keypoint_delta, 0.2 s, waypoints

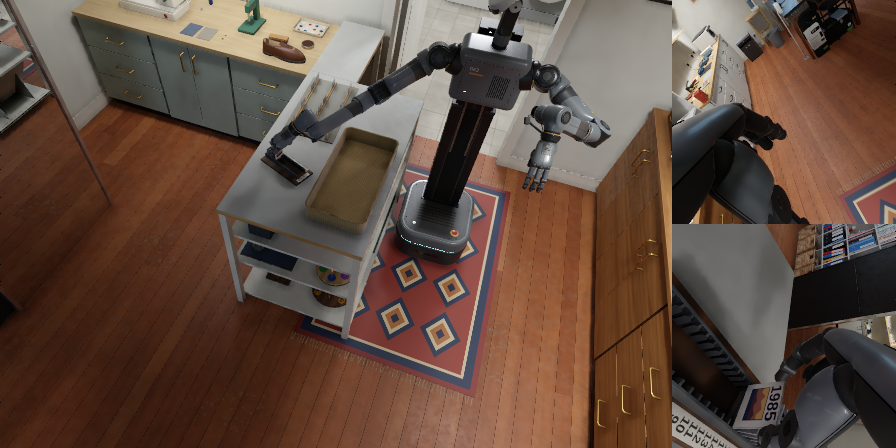R -177 1496 1553, -33 85 41, -74 4 -67, 29, tips 17 14 124, 26 77 125, 6 44 70, -13 41 63. L 765 1203 1167, 0 100 0, 29 0 96, 96, tips 17 13 122, 29 -106 123, 6 -107 125, -18 -107 121. Base. Camera 1583, 4 79 61, 100 -6 0

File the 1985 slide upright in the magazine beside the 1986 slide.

R508507511477506476499498496t501504500i500496500m500500500r500500500 L500500500 B500500500
